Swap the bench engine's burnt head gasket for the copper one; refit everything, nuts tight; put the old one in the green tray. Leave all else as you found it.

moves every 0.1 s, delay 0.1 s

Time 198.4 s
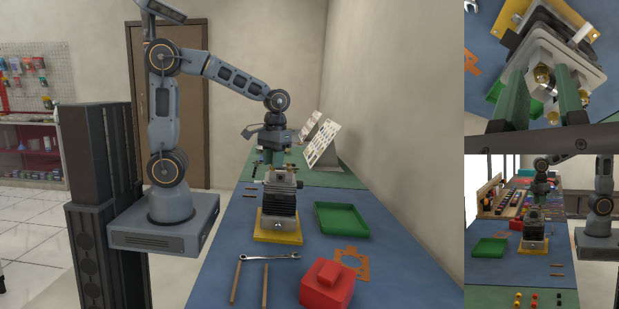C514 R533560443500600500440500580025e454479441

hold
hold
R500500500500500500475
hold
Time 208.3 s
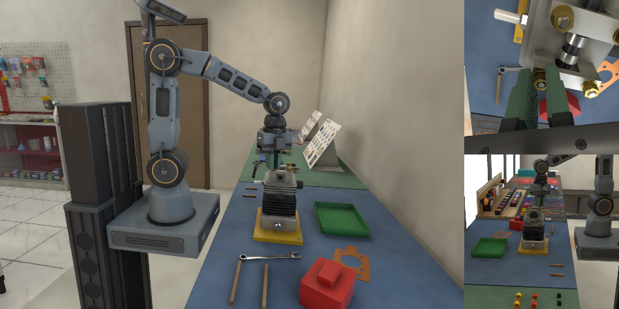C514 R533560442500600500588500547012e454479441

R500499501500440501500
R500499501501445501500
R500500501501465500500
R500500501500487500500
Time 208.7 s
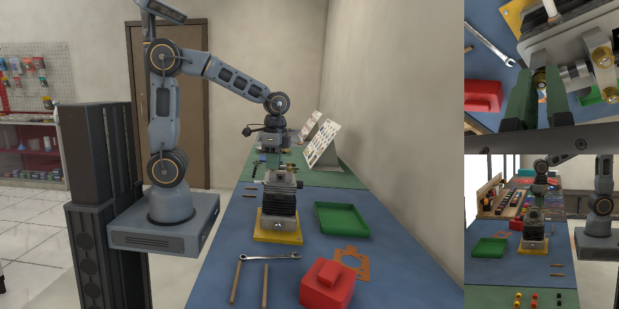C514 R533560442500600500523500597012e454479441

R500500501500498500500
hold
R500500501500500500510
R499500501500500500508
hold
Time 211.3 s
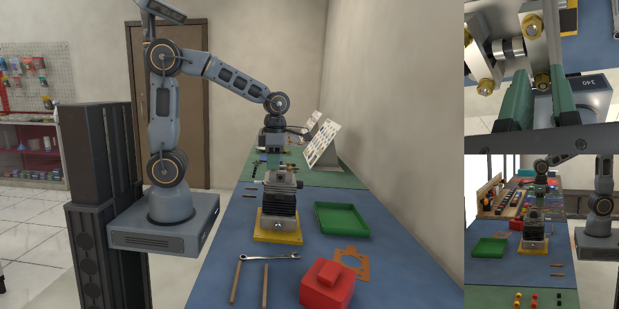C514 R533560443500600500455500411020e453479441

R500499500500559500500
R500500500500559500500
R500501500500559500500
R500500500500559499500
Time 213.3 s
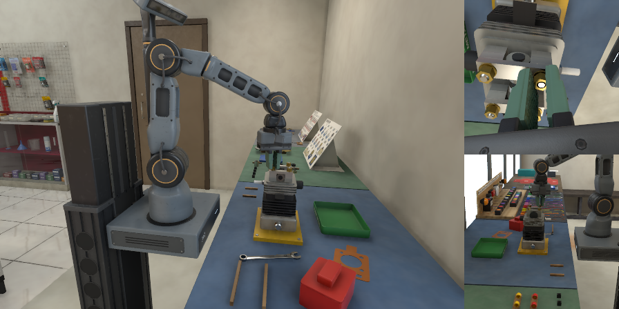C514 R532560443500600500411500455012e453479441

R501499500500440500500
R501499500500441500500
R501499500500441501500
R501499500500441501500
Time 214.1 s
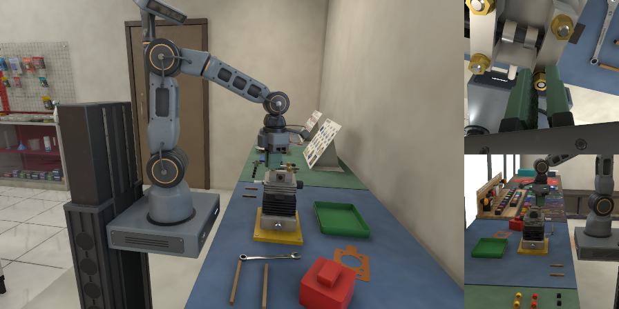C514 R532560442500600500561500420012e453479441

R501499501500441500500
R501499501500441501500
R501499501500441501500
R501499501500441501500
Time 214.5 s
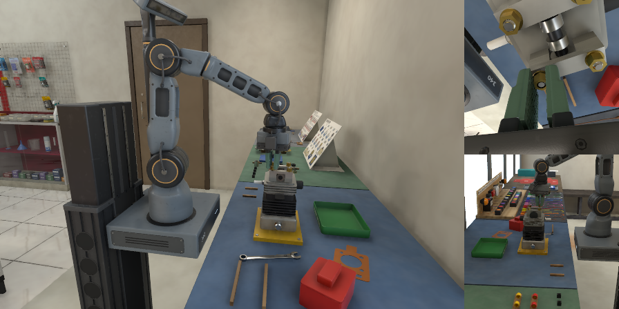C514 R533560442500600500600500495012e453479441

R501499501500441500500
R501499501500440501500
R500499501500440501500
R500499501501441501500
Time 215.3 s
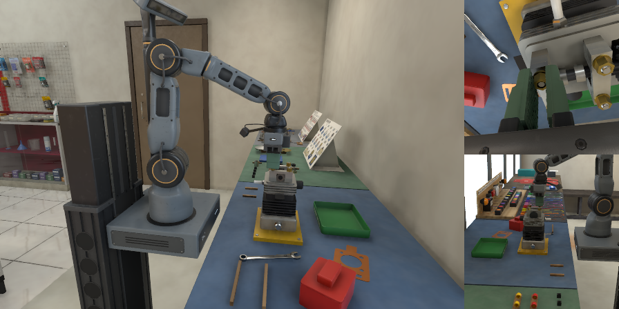C514 R533560442500600500521500598012e454479441

R500500501500500500500
R500500501500500500510
R500500501500500500508
hold
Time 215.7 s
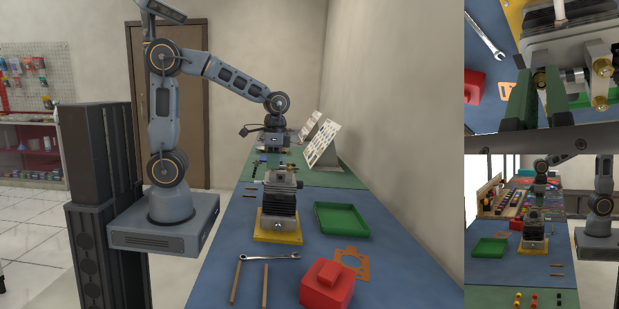C514 R533560442500600500520500598012e454479441

R500500501500501500500
hold
hold
R500500499500504500500
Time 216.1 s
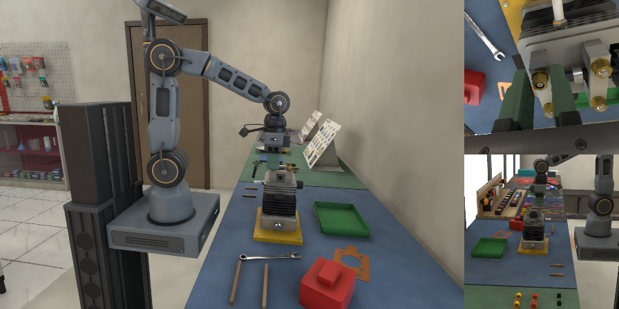C514 R533560443500600500521500598020e454479441

R500500500500524500500
R500500500500546500500
R500500500500557499500
R500500500500559499500
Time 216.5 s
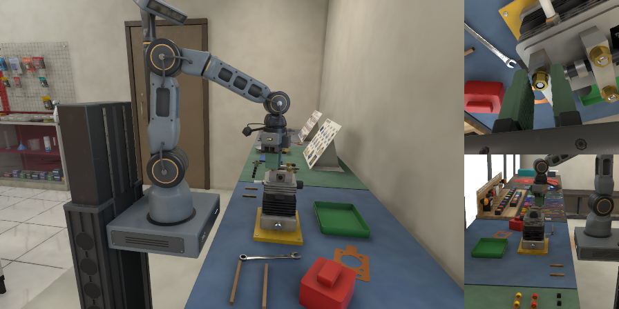C514 R533560443500600500561500579020e454479441

R500499500500560499500
R500499500500560500500
R500500500500559500500
R500500500500559499500
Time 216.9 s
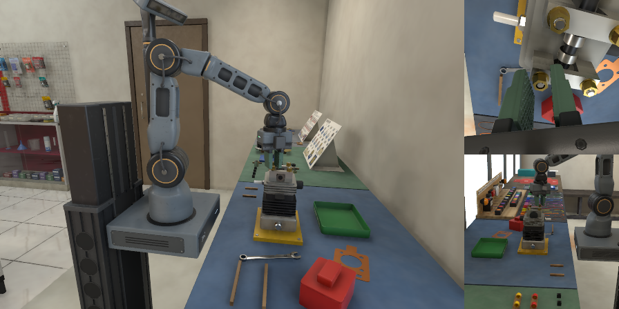C514 R533560443500600500600500493020e454479441

R500500500500559499500
R500500500500559499500
R500500499500560500500
R500500500501560500500
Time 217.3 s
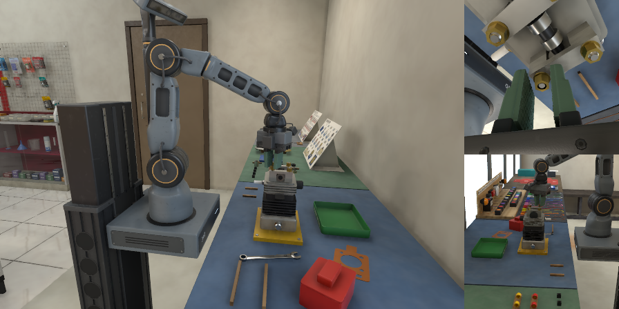C514 R533560443500600500558500419020e453479441

R500500500500559499500
R500500500500559499500
R500500500500559499500
R500500500500559500500
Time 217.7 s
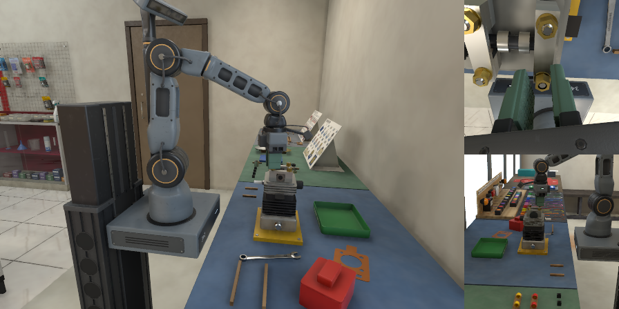C514 R533560443500600500486500401020e453479441

R500500500500559500500
R500500500500559499500
R500500500500559499500
R500500500500560499500
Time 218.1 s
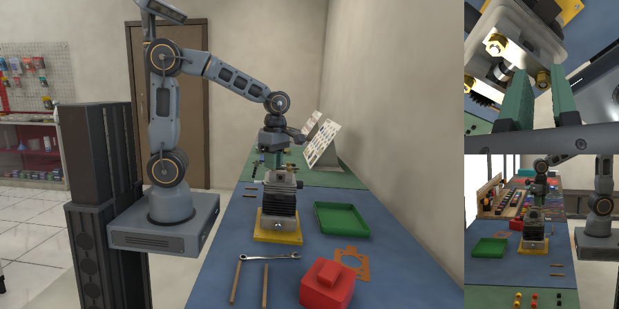C514 R533560443500600500410500456020e453479441

R500500500500560499500
R500500500500559499500
R500500500501559499500
R500500500501555500480
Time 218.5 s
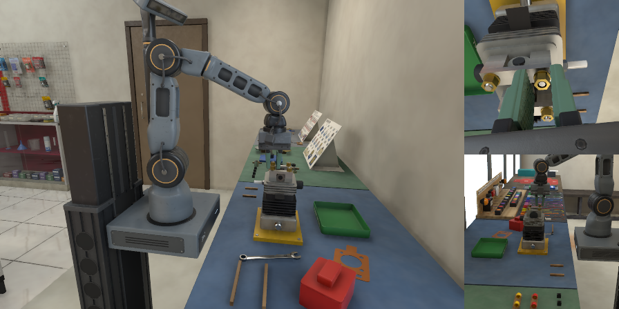C514 R533560443500600500405500531020e453479441

R500500499500535500500
R500500500500513500500
R500500500500502500500
hold
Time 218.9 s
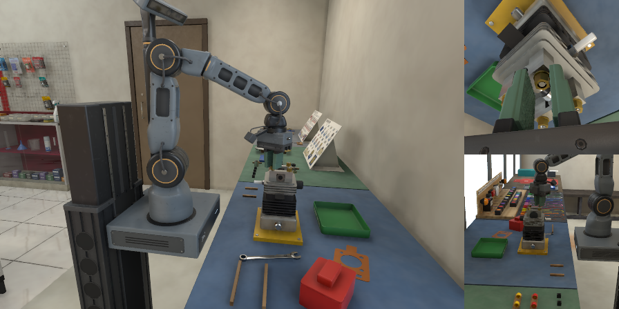C514 R533560443500600500426500567013e454479441

hold
R500500500500496500500
R500499500500476500500
R500499500500454500500
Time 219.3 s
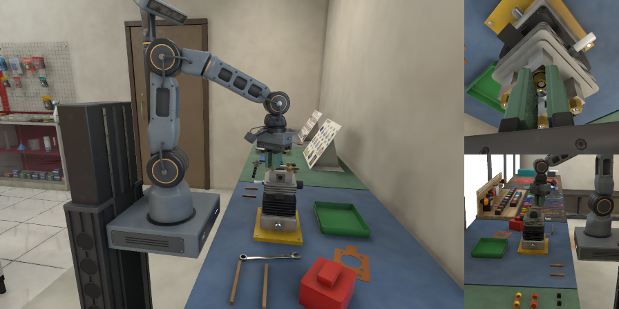C514 R533560443500600500422500563012e453479441

R500499500500443500500
R500499500500441500500
R500499499500441501500
R501499499500441501500
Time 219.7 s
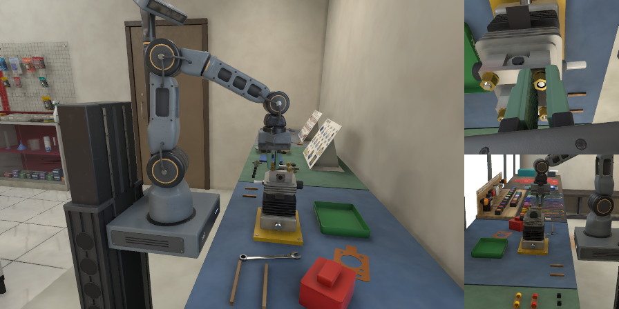C514 R533560443500600500401500485012e453479441

R501499499500440500500
R501499500500440500500
R501499500499441500500
R501499500500441500500
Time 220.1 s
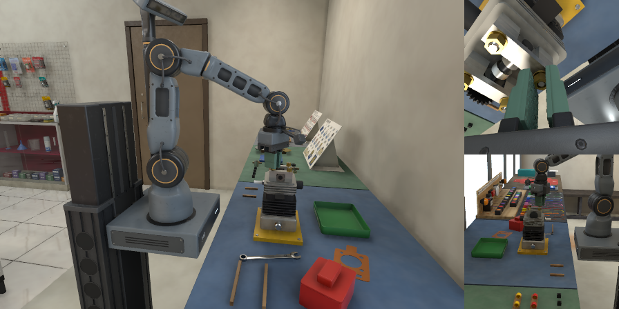C514 R532560443500600500457500410012e453479441

R502499500500441500500
R502499500500441500500
R502499500500440500500
R502499501500440500500
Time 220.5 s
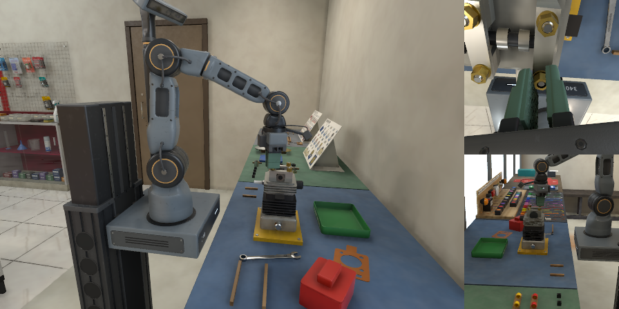C514 R532560442500600500542500409012e453479441

R502499501500441500500
R501499501500441500500
R501499501500441500500
R501499501500441500500
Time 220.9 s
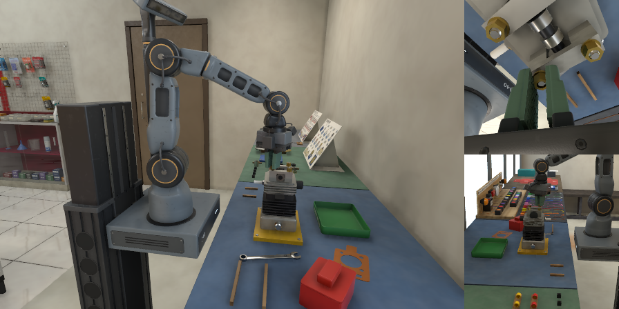C514 R533560442500600500596500474012e453479441

R501499501500441500500
R501499501500440500500
R500499501500440501500
R500499501500441501500
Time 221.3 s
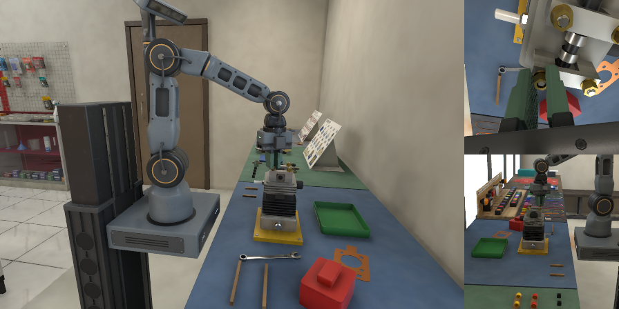C514 R533560442500600500588499548012e453479441

R500499501500441500500
R500499501500445500500
R500499501500465500500
R500499501500487500500
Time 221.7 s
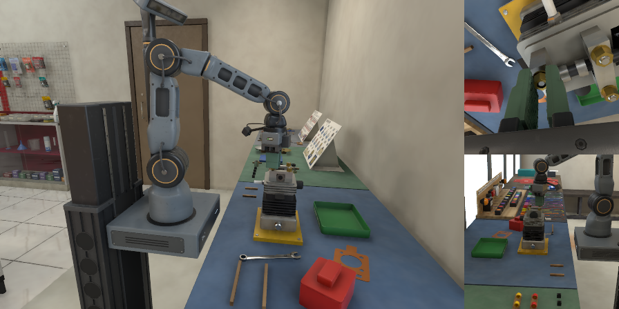C514 R533560442500600500523500597012e453479441

hold
R500499501500500500500
R500499501500500500510
R500499501500500500508
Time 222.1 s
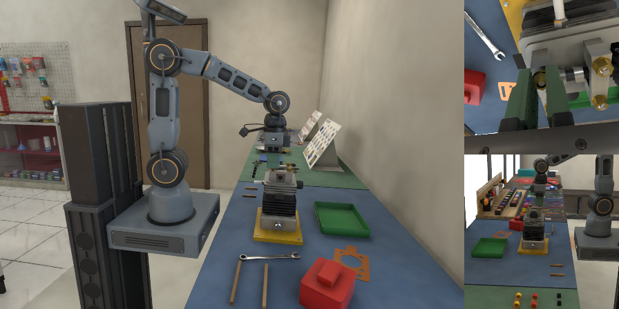C514 R533560442500600500521500598012e453479441

hold
hold
R500500500500505500500
R500501499500524500500
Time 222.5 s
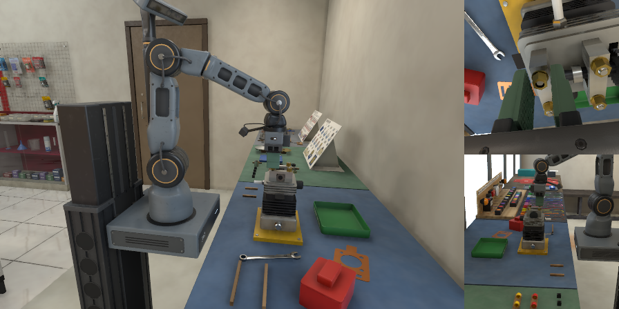C514 R533559443500600500527500596020e453479441

R500500500500544500500
R500500500500555500500
R500500500500557500500
R500500500500557500500
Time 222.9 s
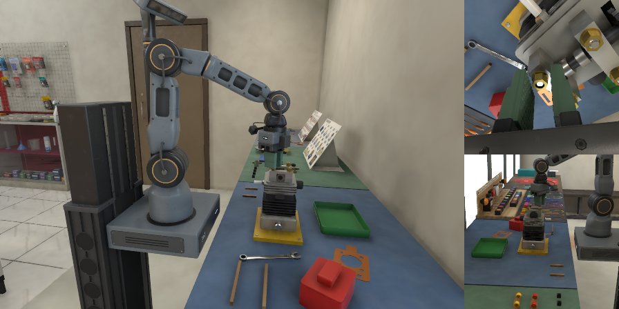C514 R533559443500600500582500557020e453479441

R500500500500557499500
R500500500500557499500
R499500500500557500500
R500500499500557500500
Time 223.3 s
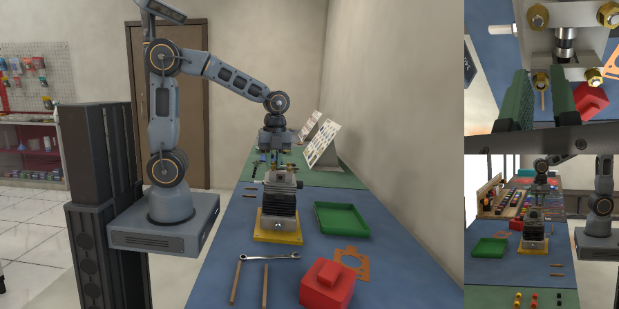C514 R533559443500600500594500467020e453479441

R500500499500556499500
R500500500500556499500
R500500500500557500500
R500500500500557500500
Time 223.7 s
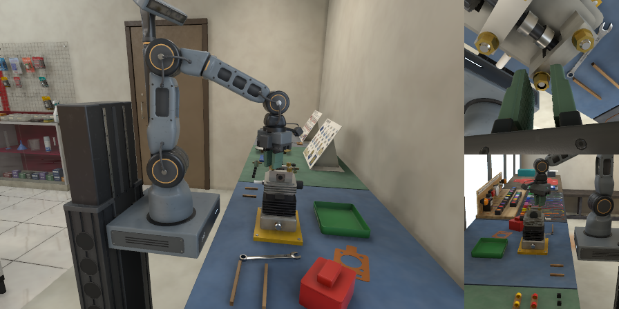C514 R533559443500600500548500413020e453479441

R500500500500557500500
R500500500500557499500
R500500500500557499500
R500500500500557499500
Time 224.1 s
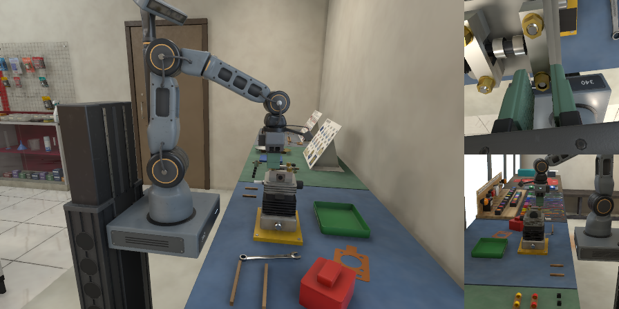C514 R533560443500600500458500409020e453479441

R500499500500557500500
R500500500500557500500
R500500500500553499480
R500500500500533499500
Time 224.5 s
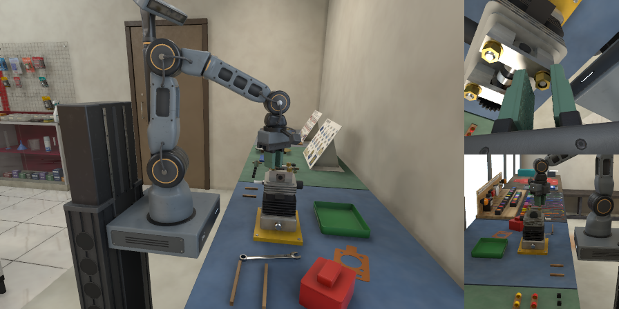C514 R533560443500600500409500459020e453479441

R500500500500512500500
R500500500500502500500
hold
hold
R501500500500496500500
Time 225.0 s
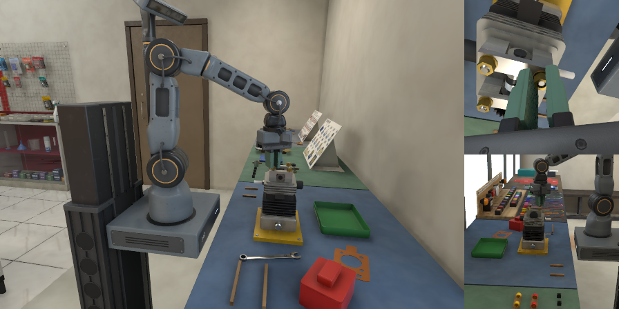C514 R533559443500600500405500470012e453479441

R501500500500477500500
R501500500500456500500
R501500500500445501500
R501500500500442501500
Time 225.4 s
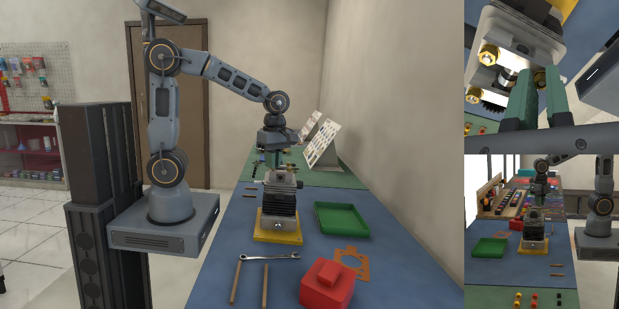C514 R533559443500600500426500433012e453479441

R501500500500442501500
R501500500500443500500
R501500500500443500500
R501499500500442501500
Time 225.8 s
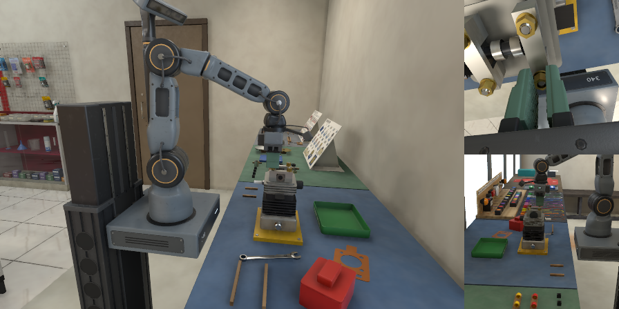C514 R532559443500600500510500401012e453479441

R501499501500442501500
R501499501500442500500
R501499501500442500500
R501499501500443500500
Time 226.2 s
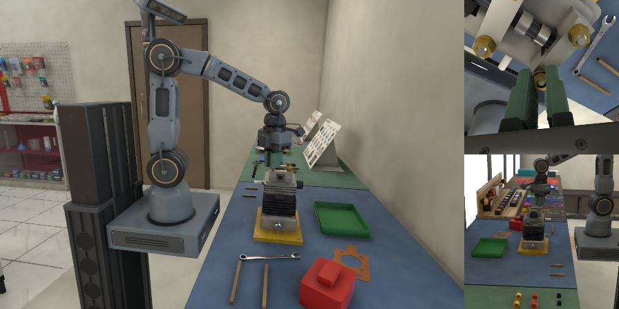C514 R533559442500600500581500442012e453479441

R501499501500443500500
R501499501500442501500
R501499501500442501500
R501499501500443501500
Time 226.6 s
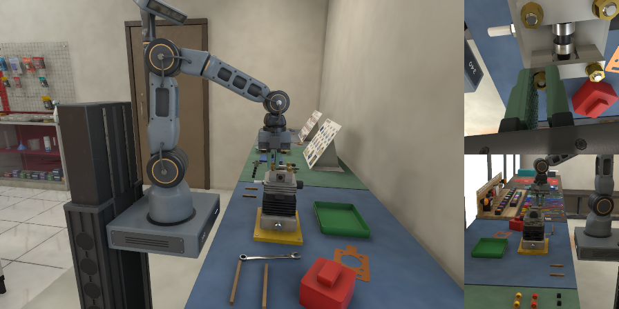C514 R533559442500600500599500511012e453479441

R501499501501443500500
R500499501501442500500
R500499501500442500500
R500500501500447500500
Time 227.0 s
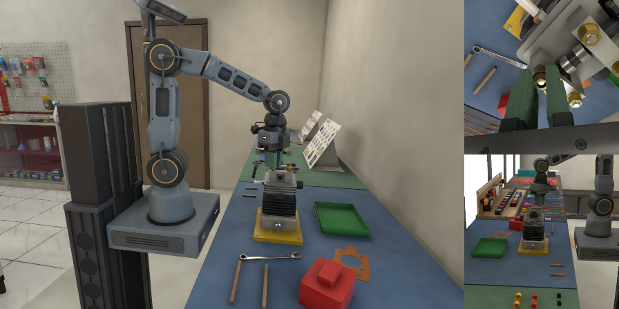C514 R533559443500600500549500587012e453479441

R500500500500467501500
R500500500500487500500
hold
hold
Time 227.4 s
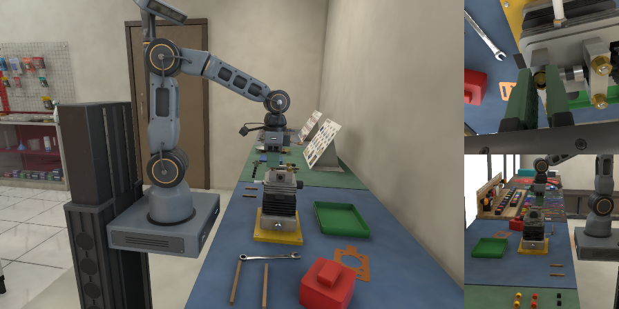C514 R533559443500600500521500598012e453479441

R500497500
R500494500
hold
hold
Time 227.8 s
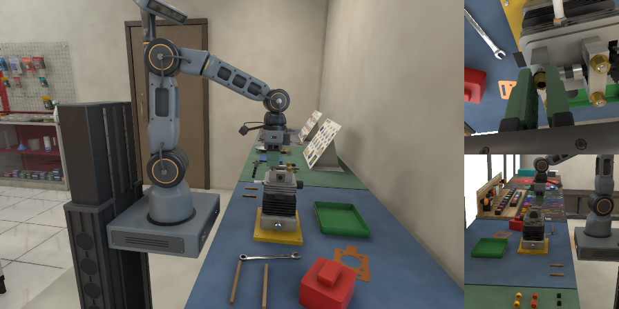C514 R533557443501600500521500598012e452479441

R500500500
hold
R500499500
R500493500
R500486503500502500500
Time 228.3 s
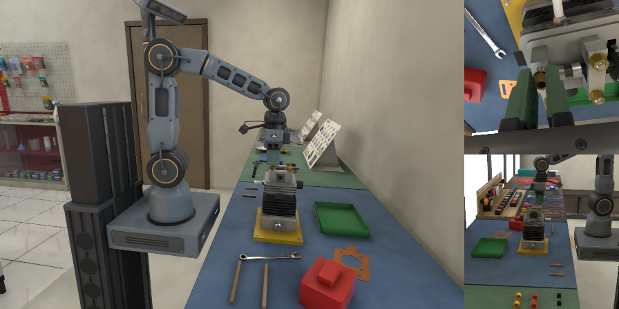C514 R533555443501600500521500598012e452479441

R499484516500513500500
R499487530500525500500
R500493542500533500500
R500499548501536500500
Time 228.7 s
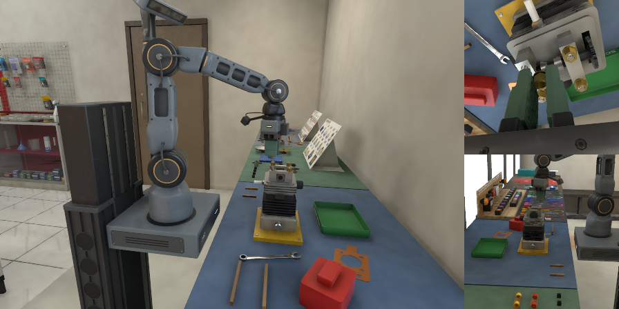C514 R533551454500600499550500586012e451479441

R500505549501539500500
R501509547501540499500
R502515542501540499500
R503522536501540500500
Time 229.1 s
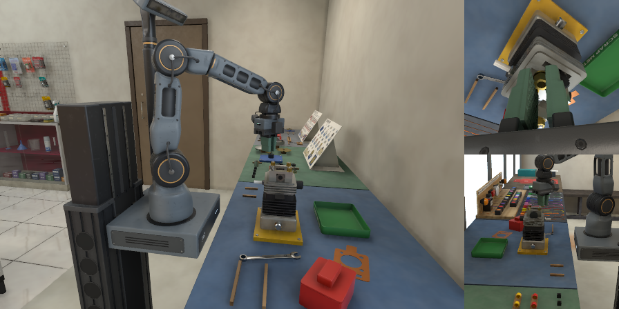C514 R533556475500600500592500538012e457479443

R505529529501540500500
R507536522501540500500
R509542516500540499500
R510547511500540499500
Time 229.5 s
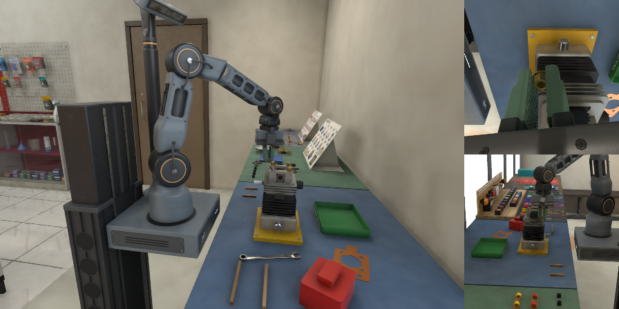C514 R535569484500600500599500488012e468481449

R510550508501540499500
R510551506501540500500
R510552505500539500500
R511552505500539499500
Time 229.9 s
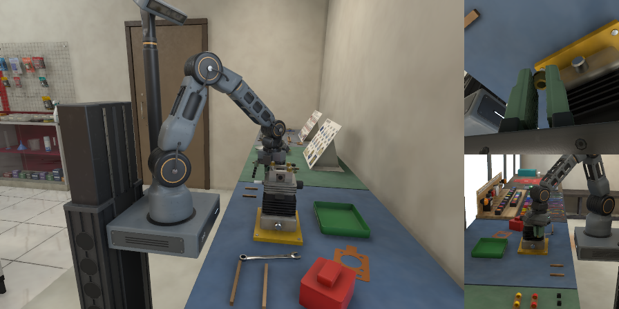C514 R540591487499600500576500435012e482487457

R510552505501540499500
R509549505501538499500
R506536503500524500500
R502520501500508500513
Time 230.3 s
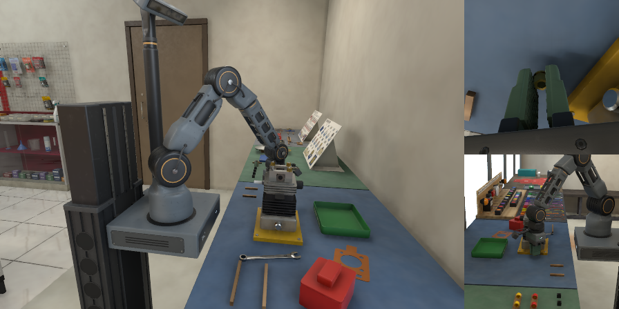C514 R543612489500600500535500406012e494496463

R500508499
hold
hold
hold
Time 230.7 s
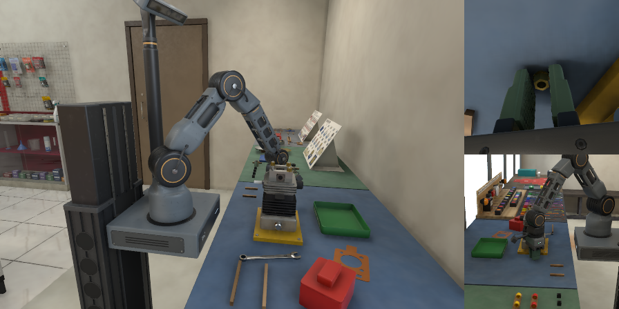C514 R543613488500600500535500406025e496497464

hold
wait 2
R500492500
R501482500500504500500
R504467502500521499500
